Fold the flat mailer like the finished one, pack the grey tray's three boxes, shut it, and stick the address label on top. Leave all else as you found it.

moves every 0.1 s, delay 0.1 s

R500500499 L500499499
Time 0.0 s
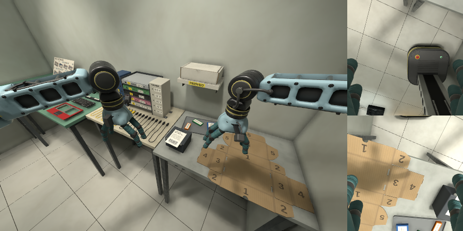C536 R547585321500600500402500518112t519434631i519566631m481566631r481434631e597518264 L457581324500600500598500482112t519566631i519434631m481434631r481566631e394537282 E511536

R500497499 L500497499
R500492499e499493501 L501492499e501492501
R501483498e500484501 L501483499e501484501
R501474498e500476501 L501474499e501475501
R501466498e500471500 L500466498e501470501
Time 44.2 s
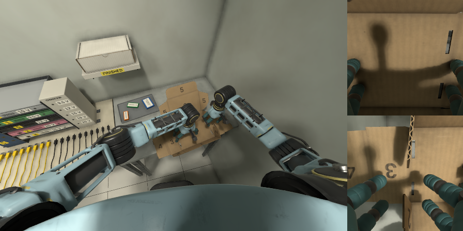C557 R557653339500600500407500462044t519470631i519530631m481530631r481470631e595597273 L519664322500600500407500462109t519563631i519437631m481437631r481563631e458590279 E493557

Li500500501
Lr500499501
hold
Rm500499500
Rm500496501r500503501 Lt500499501
Rm500494500r500505500 Lr500498501
Rm500494500r500506500
Rm500493499r500506499 Lt500498501
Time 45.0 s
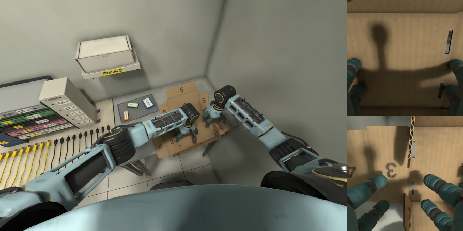C557 R557653339500600500407500462044t519470631i519530631m481527632r481473632e595597273 L519664322500600500407500462109t519563631i519437631m481437631r481563631e458590279 E493557

Rm500494499r500506499
Rm500494500r500506500
Rm500494500r500505500
Rm500495500r500505500
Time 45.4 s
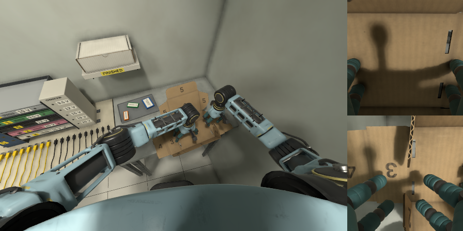C557 R557653339500600500407500462044t519470631i519530631m481520631r481479631e595597273 L519664322500600500407500462109t519563631i519437631m481437631r481563631e458590279 E493557

Rm500494499r500506499 Lr500498500
Rm500494499r500506499 Lt500499500i500501499
Rm500494499r500506499
Rm500494499r500505499
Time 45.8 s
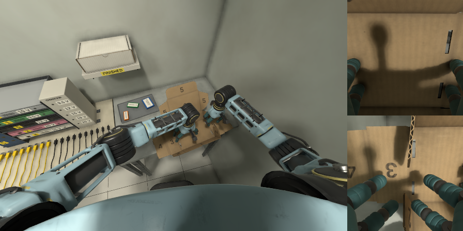C557 R557653339500600500407500462044t519470631i519530631m481514630r481485630e595597273 L519664322500600500407500462109t519563631i519437631m481437631r481563631e459590279 E493557

Rm500494498r500505499
Rm500494498r500505499 Lm500501501
Rm500497501r500503501 Li500501501r500498501
Rm500492497r500508497 Lt500498500
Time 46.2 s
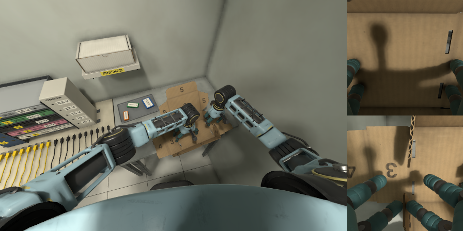C557 R557653339500600500407500462044t519470631i519530631m481508630r481490630e595597273 L519664322500600500408500462109t519563631i519437630m481437631r481563631e458590279 E493557

Lm500502500
hold
Lt500498501i500501501
hold
Lm500502501
hold
hold
Lr500498501
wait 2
R500502497498500499500 Lt500499501m500502501
R501504494496500498500
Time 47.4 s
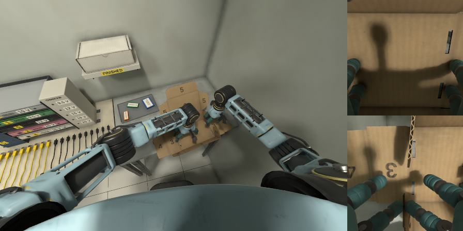C557 R557653339500600500407500462044t519470631i519530631m481507629r481491629e595597273 L519664322500600500407500462109t519562631i519437631m481437631r481563631e458590279 E493557

R502506492494500498500
R503507491493500497500 Lr500498501
R503509491493500497500
R502509492493500497500 Lt500498501
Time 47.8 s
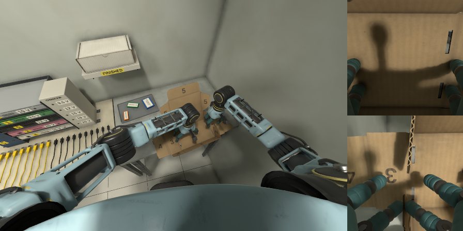C557 R558655336503600493407500462044t519470631i519530631m481506629r481491629e594597274 L519664322500600500407500462109t519563631i519437631m481437631r481563631e458590279 E493557

R502507494 Lr500497501
hold
hold
hold
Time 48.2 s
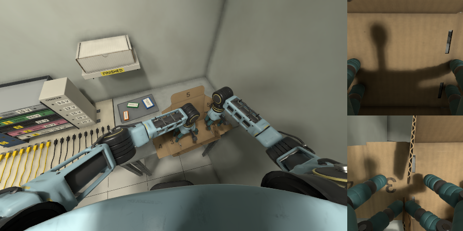C557 R558657335504599489408500462044t519470631i519530631m481506629r481491629e593597274 L519664322500600500407500462109t519563631i519437631m481437631r481563631e459590279 E493557

hold
Rt500507501i500496501
Rt500510499i500492498
Rt500514496i500492498
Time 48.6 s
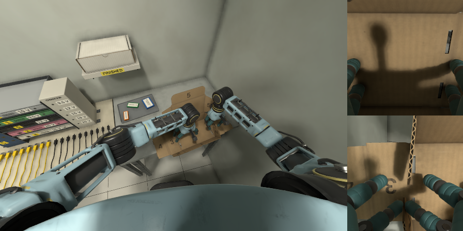C557 R558657335504599489408500462036t519475631i519528631m481506629r481491629e593597274 L519664322500600500407500462109t519563631i519437631m481437631r481563631e459590279 E493557

Rt500514496i500492498 Lt500498500i500502501
Rt500512496i500492498
Rt500510498i500492498
Rt500509498i500492498
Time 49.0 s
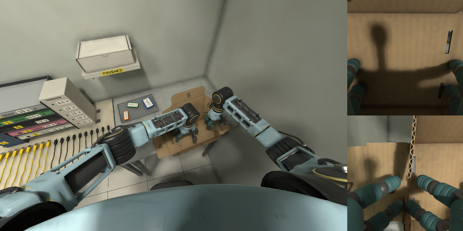C557 R558657335504599489408500462012t519490627i519518629m481506629r481491629e593597274 L519664322500600500407500462109t519562631i519437631m481437631r481563631e459590279 E493557

Rt500509498i500492497
hold
hold
Rt500510496i500492497
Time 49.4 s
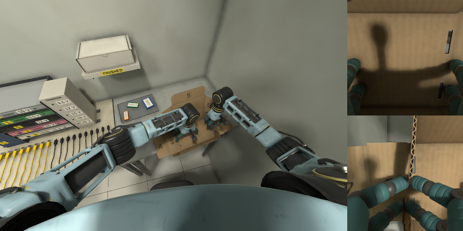C557 R558657335504599489408500462000t519497626i519513627m481506629r481491629e593597274 L519664322500600500407500462109t519562631i519437631m481437631r481563631e458590279 E493557

Rt500510495
Rt500511493 Li500502500m500503501
Rt500512492
R499501499t500512492i500493497
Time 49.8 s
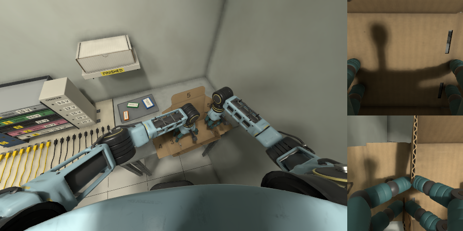C557 R558657335504599489407500462000t519501624i519515628m481506629r481491629e593597274 L519664322500600500407500462109t519563631i519437631m481437631r481563631e458590279 E493557

R497503499502500501500t500512491r500506497
R495505498505500502500 Li500502501
R494508497507500502500
R493510497508500503500 L499504499
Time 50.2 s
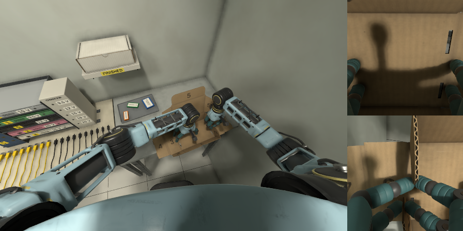C557 R557658335503600493407500462000t518504622i519517628m481506628r481491629e594598273 L519664322500600500408500462109t519563631i519437631m481437631r481563631e458590279 E493557

R493511497508500503500 L499496499
R493512497508500503500 L498486499
R493512496509499503500 L497474496501500496500
R493512495509499503500 L496463493503500492500t500500501i500501500m500501500r500499500
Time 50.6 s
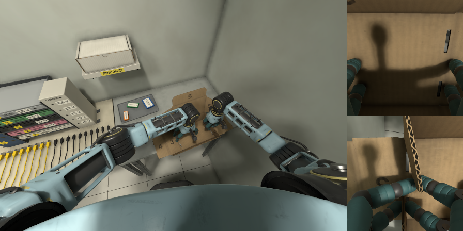C557 R555660334499600501407500462000t518506620i519520628m481506628r481491629e596599268 L519661321500600500408500462106t519561631i519439632m481439632r481561632e456590279 E493557

R494513494508499503500 L493457490505500488500t500501500i500499500m500499500r500501500e453505503
R495514494 L492456489506500486500m500498499r500502499e451504501
R496516496503500501500 L493467491505500489500t500501499
R498517497
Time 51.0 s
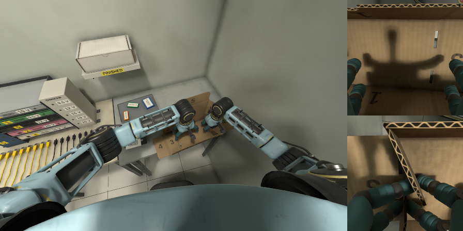C557 R554663333496600507408500462000t518507619i519521629m481506628r481491629e597600266 L517649319513599506408514462108t519562631i519438631m481438631r481562631e443592280 E493557

R499514498t501505501 L498491497
Rt502505501
Rt503505501i500492499 L500499500499500499500
hold
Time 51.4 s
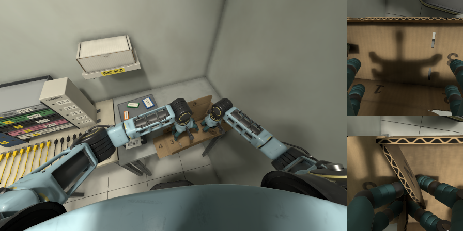C557 R553664334496600507408499462000t518506623i519521627m481506629r481491629e597600267 L517646319516599507409517462109t519562631i519438631m481438631r481562631e441592280 E493557

Rt502504499i500492499
L500500500500500500500
L497500499501500499500t500493500i500505500m500506500r500494500
R500512498500500498500 L482499493505500494500t500487500i500511500m500512500r500488500
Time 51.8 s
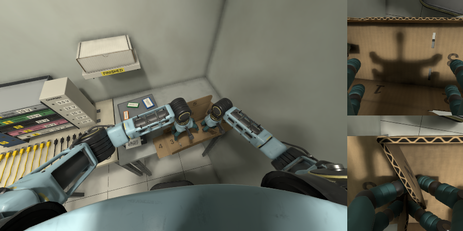C557 R553664334496600507408499462000t519506624i519521627m481506629r481491629e597600267 L517646319516598507409518462107t519561631i519438632m481439631r481561631e440592280 E493557

R499511499498500497500 L464498486508500489500t500488500i500511500m500512500r500488500
R499511499496500497500 L448499482510498487500t500488500i500510499m500512500r500488500
R499511499496500496500 L440500483508496488500t500488500i500510499m500512500r500488500
L438504490503491494500t500488500i500511500m500512500r500488500
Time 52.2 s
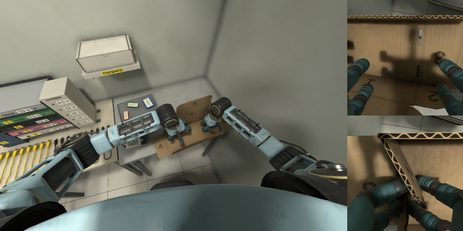C557 R553664334498600503408499461000t519505624i519521627m481506628r481491628e595600268 L505646315527595516412531463078t519545631i519451631m481453631r481547631e422595272 E493557

Ri500495499m500496498 L439508500497487501500t500488500i500512500m500512500r500488500
L443513512492482508500t500488500i500512500m500512500r500488500
L447516524489478511500t500488500i500512500m500512500r500488500
L456518533489477511500t500488500i500512500m500512500r500488500
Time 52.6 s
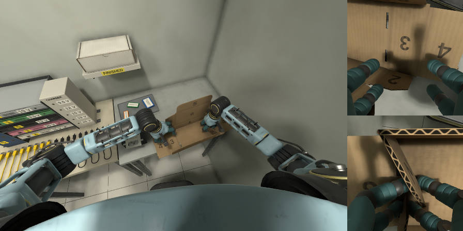C557 R553664334499600502408500461000t520505624i519521627m481507628r481491628e595600269 L487649316521596515418526448050t519531631i519464631m481466631r481534631e411594267 E493557

Ri500495500 L466519539492477507500t500488500i500512500m500512500r500488500
Rt502504499i500497500m500497499r500503499 L479519540499480500500t500488500i500512500m500512500r500487500
L491518537506485493500t500489500i500512500m500513500r500487500
L501517528514492486500t500495500i500512500m500512500r500489500
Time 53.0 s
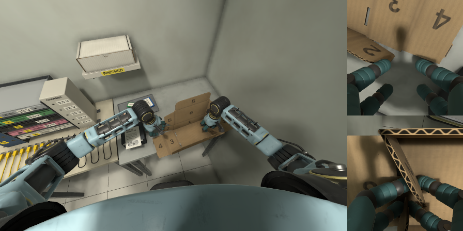C557 R553664334499600502408500461000t520506625i519522627m481507628r481491628e595600269 L478655329517597516432523430018t519515631i519481631m481482631r481518631e414594269 E493557

L508514519520497480500t500496500i500505500m500506500r500494500
L512512510525502476500t500498500i500504500m500505500r500496500
L513510505526504476500t500497500i500502500m500503499r500496499
L510506502520504482500t500493497i500508497m500510496r500490496
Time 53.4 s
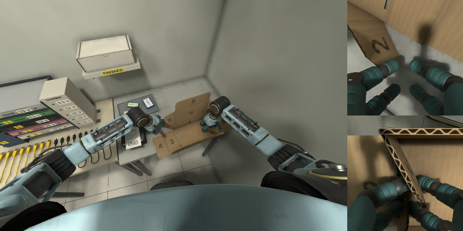C557 R553664334499600502408500461000t520505625i519521627m481507628r481491628e595600269 L482659333538585537441553439008t519512631i519488630m481488631r481512631e410597260 E493557

L507503501513502489500t500499500i500501501m500501500r500499500
L504501500t500501500
hold
Li500496502
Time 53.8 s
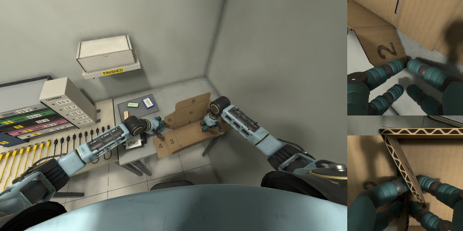C557 R553664334499600502408500461000t520505625i519521627m481507628r481491628e595600269 L483659333543579543444561444005t519511631i519490630m481489631r481511631e408599256 E493557

hold
L499499501499501501500i500496501m500499500
L493496501495507506500i500496501
L487492504491513511500
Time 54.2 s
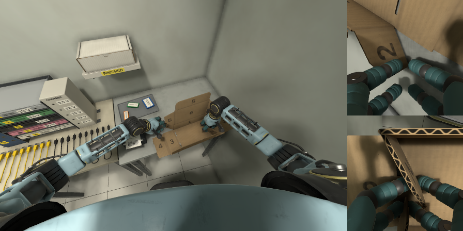C557 R553664334499600502408500461000t520505625i519521627m481507628r481491628e595600269 L483659333543580542442560445007t519512631i519488631m481488631r481512631e407598257 E493557

L484492510490516512500i500497501
L485494516491514510500
L490496515494510506500
hold
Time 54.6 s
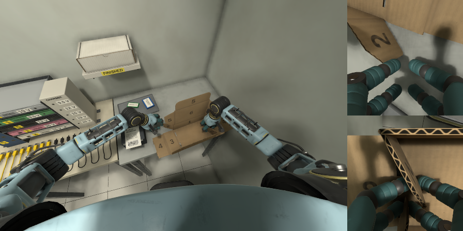C557 R553664334499600502408500461000t520505625i519521627m481507628r481491628e595600269 L478657336539587528429549449009t519512631i519486632m481488631r481512631e408593264 E493557

Li500501500
Li500502499
hold
hold
hold
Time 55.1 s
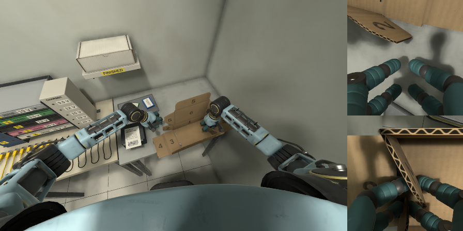C557 R553664334499600502408500461000t520505625i519522627m481507628r481491628e595600269 L477657337539588526427547450008t519512631i519488631m481488631r481512631e408593266 E493557

hold
L501501501
hold
hold
L501500501
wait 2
L510504499506496493500
L518507495511492486500
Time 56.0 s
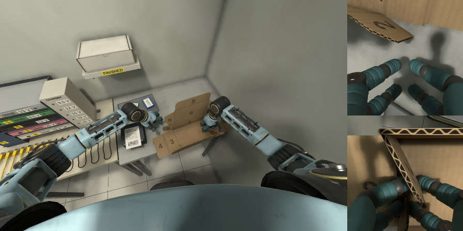C557 R553664334499600502408500461000t520505625i519522627m481507628r481491628e595600269 L478657338539588527427547450008t519512631i519488631m481488631r481512631e409593266 E493557

L522509485511492485500
L521507474e493512474
L520504467504501493500
L520502464503508495500
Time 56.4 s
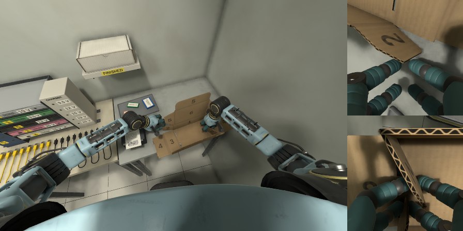C557 R553664334499600502408500461000t520505625i519522627m481507628r481491628e595600269 L484659334547579538438561451008t519512631i519488631m481488631r481512631e407597258 E493557

L521501465505513493500
L523499467507517488500
L527498471509519483500
L531497476510519480500
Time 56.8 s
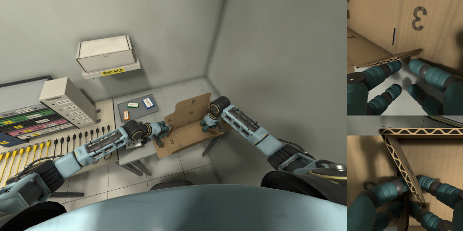C557 R553664334499600502408500461000t520505625i519522627m481507628r481491628e595600269 L490659323559573535437568462008t519512631i519488631m481488631r481512631e404597254 E493557

L535498487510514480500
L537499499509508482500
L539500509506503489500i500499501
L540501515502500496500
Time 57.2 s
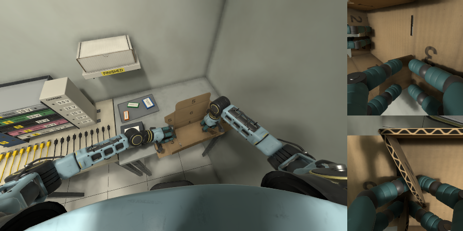C557 R553664334499600502408500461000t520505625i519521627m481507628r481491628e595600269 L501658319577556532448583478007t519512631i519489631m481489631r481512631e407598257 E493557

L537502520499497501500
L532502522498495504500m500497501
L521502518499495504500
L509500509m500497502
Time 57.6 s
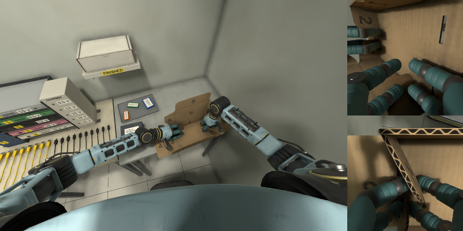C557 R553664334499600502408500461000t520505625i519522627m481507628r481491628e594600269 L512659324576556534449583477008t519512631i519488632m481489630r481512631e416601261 E493557

L491497494501500498500
L474494481502504496500m500497501e468486494
L460493471499505502500e456479490
L452492467494504512500m500499500
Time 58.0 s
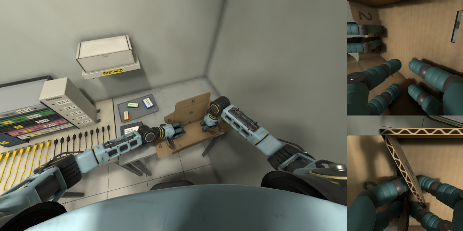C557 R553664334499600502408500461000t520505625i519522627m481507628r481491628e594600269 L510658323576555534450584478008t519512631i519488632m481487632r481512631e410598260 E493557

L450492465489502523500
L450492464487501530500m500501500
L457494459489500529500m500502499
L467496451492499523500
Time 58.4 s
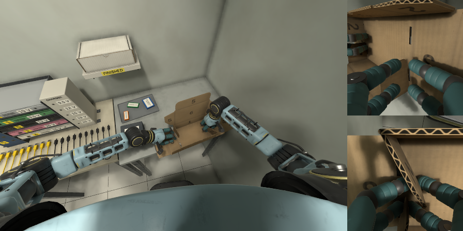C557 R553664334499600502408500461000t520505625i519522627m481507628r481491628e595600269 L495656312564573525433569472008t519512631i519488632m481486632r481512631e400593255 E493557

L485500442497499510500
L502502436501500497500
L515504434504500487500
L524506437506501483500
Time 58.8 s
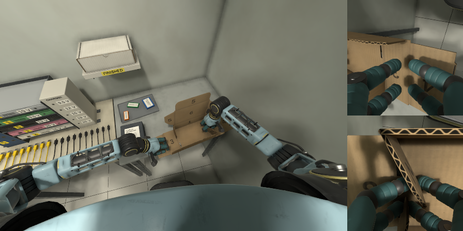C557 R553664334499600502408500461000t520505625i519522627m481507628r481491628e595600269 L490656295556580524426561470008t519512631i519488632m481488631r481512631e394592245 E493557

L534509456505500485500
L540512479504500490500
L532511505502500494500
L518508522502500496500
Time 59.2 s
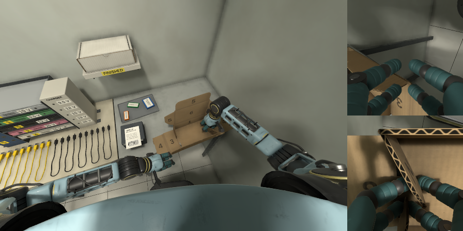C557 R553664334499600502408500461000t520505625i519521627m481507628r481491628e595600269 L500658282567569528436572473008t519512631i519488632m481488631r481512631e398598238 E493557

L504504531501500496500
L497501535502500495500
L495499537503500493500
L497498538504500491500
